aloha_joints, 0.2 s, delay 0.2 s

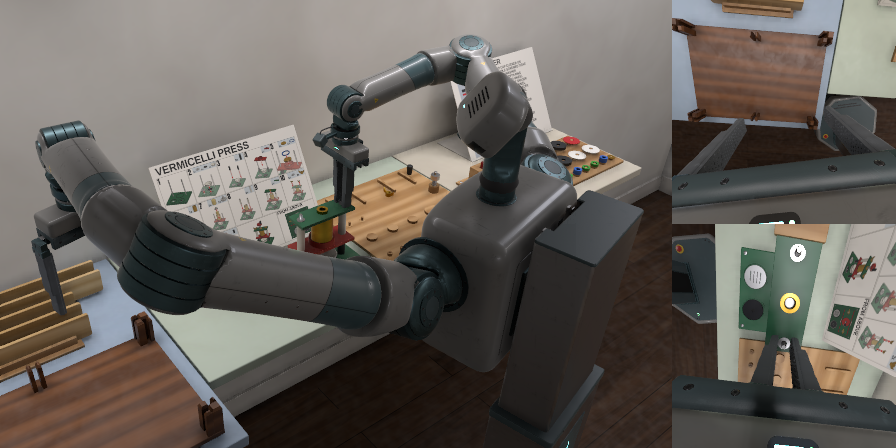R joints 111 40 -108 116 -77 79 -5, 535 -181 175, 0 0 -100, 98 -22 0, 20. L joints -16 123 20 97 122 -88 17, 501 520 341, 0 0 -100, 0 -100 0, 128. Torso joints 677. Base. Camera -373 969 1080, 52 -65 -56, -77 -64 3
[-0.277, 2.149, 0.358, 1.697, 2.124, -1.528, 0.300, 1.00, 1.944, 0.691, -1.887, 2.020, -1.344, 1.386, -0.088, 0.15, 0.677, 0.000, 0.000, 0.000]

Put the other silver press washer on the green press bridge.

[-0.278, 2.150, 0.358, 1.696, 2.124, -1.528, 0.300, 1.00, 1.949, 0.690, -1.884, 2.017, -1.336, 1.392, -0.091, 0.25, 0.677, 0.000, 0.000, 0.000]
